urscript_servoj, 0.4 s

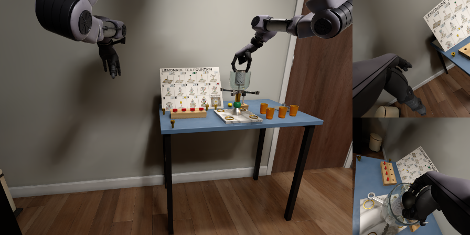R joints -16 33 120 50 -67 -29, 376 -313 271, 0 0 -100, 73 69 0, 44, tips 15 16 124, 23 76 125, 5 75 125, -12 43 55, -28 40 51. L joints -27 24 126 12 -60 16, 346 343 269, 0 0 -100, -100 0 0, 96, tips 15 12 123, 26 -105 124, 5 -106 125, -16 -106 122, -40 -102 103. Torso joints 761. Base. Camera -581 175 361, 93 -13 -33, -14 -99 -1
servoj([-0.2802, 0.5750, 2.1011, 0.8653, -1.1664, -0.5131]) # right
rq_move(138) # right
set_thumb([0.015, 0.016, 0.124]) # right
set_index([0.023, 0.076, 0.125]) # right
set_middle([0.005, 0.075, 0.125]) # right
set_ring([-0.012, 0.043, 0.055]) # right
set_little([-0.028, 0.040, 0.051]) # right
servoj([-0.4711, 0.4123, 2.1950, 0.2035, -1.0536, 0.2727]) # left
rq_move(0) # left
set_thumb([0.015, 0.012, 0.123]) # left
set_index([0.026, -0.105, 0.124]) # left
set_middle([0.005, -0.106, 0.125]) # left
set_ring([-0.016, -0.106, 0.122]) # left
set_little([-0.040, -0.102, 0.103]) # left
set_torso([0.761])
set_base([0.000, 0.000, 0.0000])

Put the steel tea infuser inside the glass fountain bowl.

servoj([-0.2754, 0.5455, 2.0733, 0.8529, -1.1629, -0.5442]) # right
rq_move(178) # right
set_thumb([0.018, 0.036, 0.121]) # right
set_index([0.022, 0.066, 0.124]) # right
set_middle([0.005, 0.066, 0.123]) # right
set_little([-0.027, 0.040, 0.051]) # right
